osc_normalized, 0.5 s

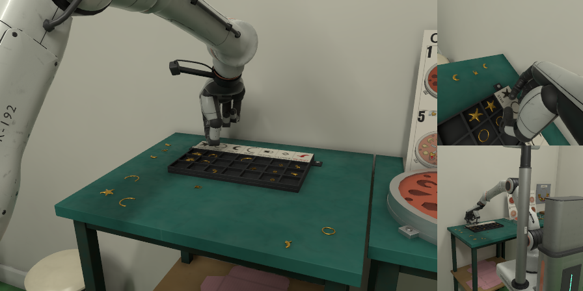R 744 176 881, -4 4 -100, 75 66 0, 9, tips 25 45 154, 25 87 157, 9 62 104, -14 57 93, -30 55 85. Base. Camera 16 -345 1198, 78 53 -34, 56 -83 -2

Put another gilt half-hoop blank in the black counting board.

[0.059, 0.664, -0.068, 0.003, 0.000, 0.858, 0.89, 0.000, 0.007, -0.001, 0.000, 0.009, 0.001, 0.000, 0.000, 0.000, 0.000, 0.000, 0.000, -0.004, 0.001, 0.008, 0.000, 0.000, 0.000]
